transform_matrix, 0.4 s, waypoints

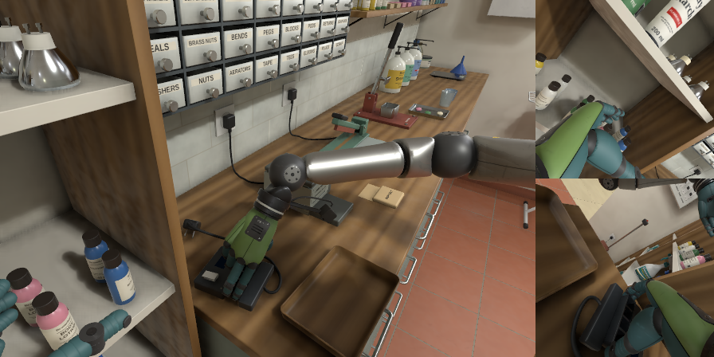R 502 231 29, 24 16 -96, -55 84 0, 82, tips 16 -3 125, 23 95 125, 6 95 125, -10 40 63, -21 39 57. L 364 491 281, 69 -71 -11, -72 -70 2, 96, tips 15 12 123, 21 -106 124, 4 -106 125, -13 -107 122, -28 -104 102. Camera 133 433 518, 70 -48 -53, -55 -84 3
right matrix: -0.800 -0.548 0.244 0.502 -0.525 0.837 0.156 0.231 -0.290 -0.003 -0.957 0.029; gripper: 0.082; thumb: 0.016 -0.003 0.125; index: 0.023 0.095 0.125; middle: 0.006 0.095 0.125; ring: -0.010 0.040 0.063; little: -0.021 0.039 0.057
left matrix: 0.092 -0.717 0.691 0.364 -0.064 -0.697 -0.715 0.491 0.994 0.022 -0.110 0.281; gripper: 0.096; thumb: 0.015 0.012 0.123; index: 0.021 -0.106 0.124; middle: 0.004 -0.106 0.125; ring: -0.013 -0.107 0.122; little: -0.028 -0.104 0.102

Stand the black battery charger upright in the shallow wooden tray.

right matrix: -0.844 -0.472 0.256 0.490 -0.452 0.882 0.133 0.220 -0.288 -0.004 -0.957 0.062; gripper: 0.067; thumb: 0.017 0.051 0.120; index: 0.022 0.062 0.123; middle: 0.006 0.065 0.119; ring: -0.010 0.041 0.058; little: -0.021 0.039 0.053
